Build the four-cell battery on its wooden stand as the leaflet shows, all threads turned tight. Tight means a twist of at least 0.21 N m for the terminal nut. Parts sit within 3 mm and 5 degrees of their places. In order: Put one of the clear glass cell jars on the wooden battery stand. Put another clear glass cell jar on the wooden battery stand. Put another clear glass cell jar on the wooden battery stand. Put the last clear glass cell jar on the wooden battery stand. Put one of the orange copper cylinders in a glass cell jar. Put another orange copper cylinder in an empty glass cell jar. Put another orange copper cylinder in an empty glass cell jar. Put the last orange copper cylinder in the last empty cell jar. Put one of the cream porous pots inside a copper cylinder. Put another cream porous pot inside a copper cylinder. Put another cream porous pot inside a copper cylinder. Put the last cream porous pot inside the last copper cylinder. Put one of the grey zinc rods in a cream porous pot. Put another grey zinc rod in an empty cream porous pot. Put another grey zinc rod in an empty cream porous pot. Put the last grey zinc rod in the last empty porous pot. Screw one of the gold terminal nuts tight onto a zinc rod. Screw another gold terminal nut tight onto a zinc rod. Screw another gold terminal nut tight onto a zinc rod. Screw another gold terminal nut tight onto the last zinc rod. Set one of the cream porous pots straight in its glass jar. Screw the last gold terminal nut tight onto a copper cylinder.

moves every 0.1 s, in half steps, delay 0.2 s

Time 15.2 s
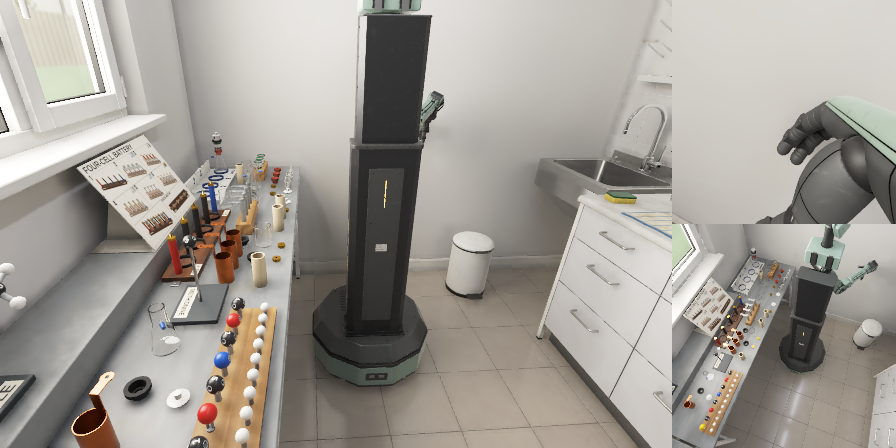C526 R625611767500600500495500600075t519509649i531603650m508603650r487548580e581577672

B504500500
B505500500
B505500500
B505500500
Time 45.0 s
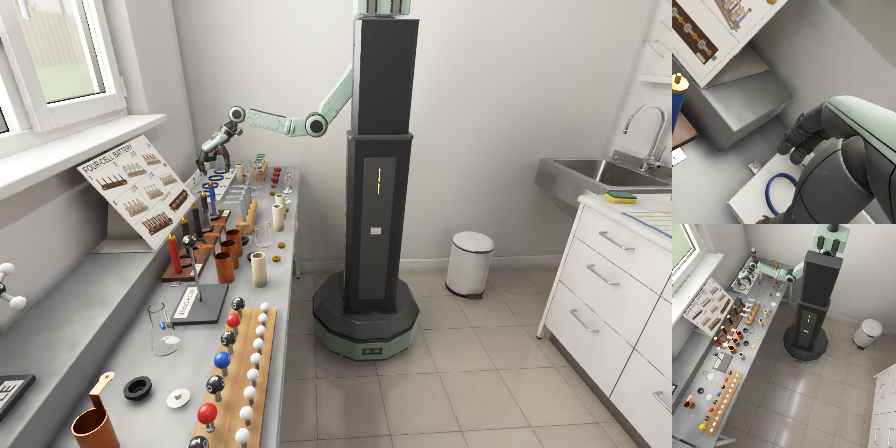C526 R368619632500600500407500463076t520509649i531603650m509603650r487548580e480573657

R507498566500530500500
R510498586500538500500
R510498598500544500500
R511500602500546500500
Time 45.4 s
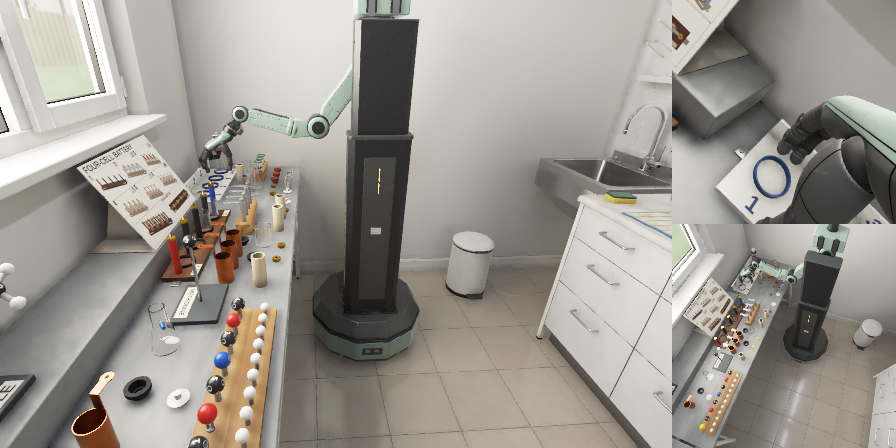C526 R369619644500600500402500480076t520509649i531603650m509603650r487548580e484576661

R510498603500546500500
R511500605501546499500
R510498603501546499500
R510498603501546499500
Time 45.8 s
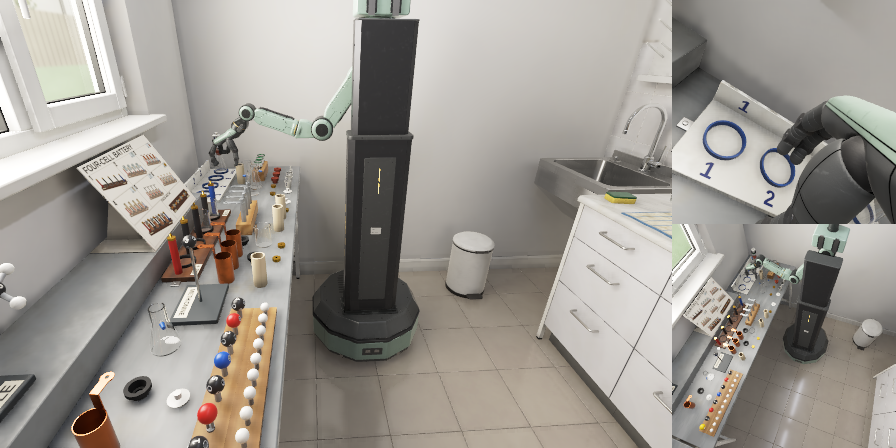C526 R372618667499600499401500515076t520509649i531603650m509603650r487548580e487579666

R511498605501546499500
R510500603503546500500
R510500603503546500500
R510498603501546499500
